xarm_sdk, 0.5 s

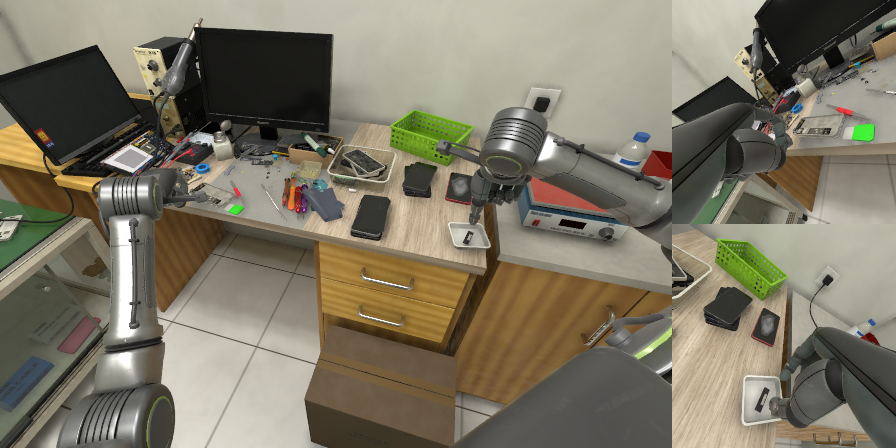R 466 -565 832, 0 0 -100, 49 -87 0, 15, tips 18 32 148, 18 79 149, 8 52 89, -12 48 79, -26 47 71. L 829 -8 792, 33 -6 -94, -93 17 -34, 0, tips 39 -93 112, 34 -130 144, 6 -48 76, -12 -45 70, -26 -44 65. Camera 129 -43 1283, 66 -35 -67, -48 -88 0
right.set_servo_cartesian([465.6, -564.7, 832.4, -179.9, -0.2, 29.6])
right.set_gripper_position(115)
right.move_thumb(17.8, 32.4, 148.0)
right.move_index(18.2, 79.2, 149.2)
right.move_middle(7.6, 51.9, 88.7)
right.move_ring(-11.5, 47.8, 78.8)
right.move_little(-25.6, 46.8, 70.8)
left.set_servo_cartesian([829.0, -7.9, 792.0, -160.1, 0.1, -100.1])
left.set_gripper_position(0)
left.move_thumb(39.1, -93.0, 112.4)
left.move_index(34.4, -130.3, 144.4)
left.move_middle(6.4, -47.7, 76.3)
left.move_ring(-11.8, -44.8, 69.7)
left.move_little(-26.2, -44.5, 64.6)

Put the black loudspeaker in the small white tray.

right.set_servo_cartesian([466.1, -564.7, 843.9, -179.6, -0.7, 29.6])
right.set_gripper_position(113)
right.move_thumb(18.0, 32.7, 148.1)
right.move_index(18.1, 78.0, 149.2)
right.move_middle(7.4, 51.3, 88.5)
right.move_little(-24.9, 47.0, 70.6)
left.set_servo_cartesian([828.9, -8.2, 792.1, -160.1, 0.0, -100.2])
left.move_thumb(39.1, -92.9, 112.5)
left.move_index(34.5, -130.3, 144.4)
left.move_middle(6.4, -47.7, 75.6)
left.move_ring(-11.9, -45.4, 70.0)
left.move_little(-25.7, -44.5, 64.7)
